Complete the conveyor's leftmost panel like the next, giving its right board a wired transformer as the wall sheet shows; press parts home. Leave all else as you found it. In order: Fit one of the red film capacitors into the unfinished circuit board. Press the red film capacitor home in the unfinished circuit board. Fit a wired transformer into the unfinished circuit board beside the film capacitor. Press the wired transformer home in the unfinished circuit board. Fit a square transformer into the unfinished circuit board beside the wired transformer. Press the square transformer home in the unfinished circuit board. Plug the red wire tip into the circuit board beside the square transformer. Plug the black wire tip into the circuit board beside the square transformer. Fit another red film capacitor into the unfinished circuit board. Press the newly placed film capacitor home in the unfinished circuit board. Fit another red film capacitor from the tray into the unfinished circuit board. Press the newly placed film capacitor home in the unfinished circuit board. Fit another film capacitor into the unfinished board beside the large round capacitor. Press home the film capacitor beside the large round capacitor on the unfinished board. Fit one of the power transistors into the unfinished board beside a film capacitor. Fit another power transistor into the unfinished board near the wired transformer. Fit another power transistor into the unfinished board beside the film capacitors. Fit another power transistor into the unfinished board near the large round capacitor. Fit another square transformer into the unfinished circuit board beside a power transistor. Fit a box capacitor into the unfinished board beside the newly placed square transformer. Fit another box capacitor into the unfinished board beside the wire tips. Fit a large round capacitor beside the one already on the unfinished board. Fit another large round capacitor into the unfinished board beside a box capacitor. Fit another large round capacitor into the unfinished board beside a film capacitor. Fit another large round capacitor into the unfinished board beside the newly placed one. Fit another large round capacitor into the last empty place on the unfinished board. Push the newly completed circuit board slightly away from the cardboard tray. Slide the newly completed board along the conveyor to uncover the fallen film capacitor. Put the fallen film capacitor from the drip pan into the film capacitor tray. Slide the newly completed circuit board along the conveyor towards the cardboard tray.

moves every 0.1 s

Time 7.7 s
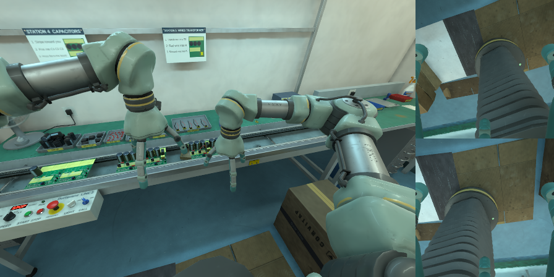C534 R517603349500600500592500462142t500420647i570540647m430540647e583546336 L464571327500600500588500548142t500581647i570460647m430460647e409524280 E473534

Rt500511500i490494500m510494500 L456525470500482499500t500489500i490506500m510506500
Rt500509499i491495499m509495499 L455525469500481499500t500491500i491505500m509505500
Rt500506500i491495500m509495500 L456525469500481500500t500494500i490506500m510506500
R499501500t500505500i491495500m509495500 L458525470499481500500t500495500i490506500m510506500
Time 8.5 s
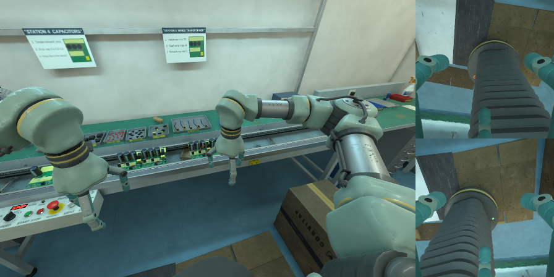C534 R518603349500600500592500462099t500441647i549528647m451528647e584546337 L433589304500600500555500584099t500559647i549472647m451472647e377540259 E473534

R498501500t500501500i493496500m507496500 L456525470500481500500t500499500i494504500m506504500
Rt500515499i474485495m526485495 L457525470500481500500t500484499i475515496m525515496
Rt500502500i499500500m501500500 L457525470499481500500t500498500i499500500m501500500
Rt500504500i498499500m502499500 L457525470499481500500t500501500i502499500m498499500
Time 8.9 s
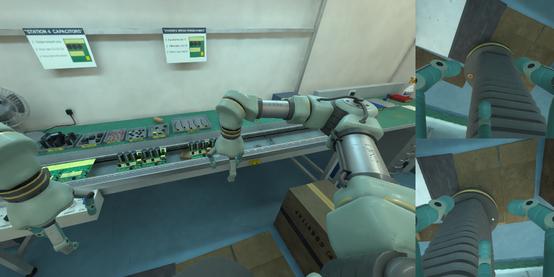C534 R518603349500600501592500462072t500450647i535520646m465520646e584546337 L420596294500600501535499593073t500550647i536479646m464479646e366548243 E473534

Rt500495500i513507501m487507501 L457525470499482500500t500505500i512493501m488493501
L458525471500482500500
Ri506503500m494503500 L464521476500485500500
L473516482500488500500
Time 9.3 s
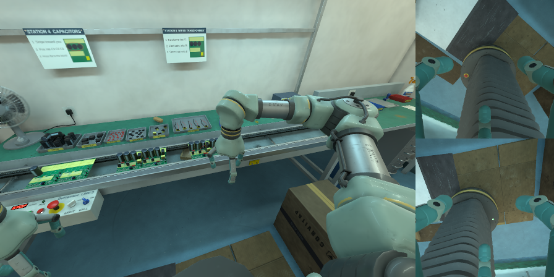C534 R518603350500600501592500462088t500447647i545526646m455526646e584546337 L403606282500600500510500599089t500553647i545474647m455474647e359554225 E473534

R499501501 L485510491
L493505497
hold
hold
